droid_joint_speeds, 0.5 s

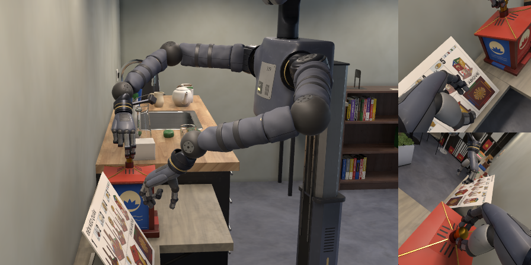R joints 94 30 -115 79 -43 41 118, 571 -61 267, 1 6 -100, 8 100 6, 20, tips 15 30 124, 24 65 125, 6 66 125, -9 40 58, -21 40 53. L joints 69 65 -92 103 75 -34 14, 521 250 203, -7 -12 -99, -87 50 0, 44, tips 15 -17 124, 23 -76 126, 6 -77 126, -10 -40 66, -22 -39 59. Torso joints 875. Base. Camera 771 1583 735, -25 -94 -23, -97 26 1

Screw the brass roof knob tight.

[-0.13, -0.06, 0.19, -0.23, 0.06, 0.36, -0.37, 0.68, -0.003, -0.037, 0.008, 0.002, 0.021, 0.003, 0.001, 0.021, 0.005, 0.000, 0.000, 0.007, 0.000, -0.001, 0.007, 0.00, 0.00, 0.00, 0.00, 0.00, 0.00, 0.00, 0.55, 0.000, 0.000, 0.000, 0.000, 0.000, 0.000, 0.000, 0.000, 0.000, 0.000, 0.000, 0.000, 0.000, 0.000, 0.000, 0.000, 0.000, 0.000, 0.000]
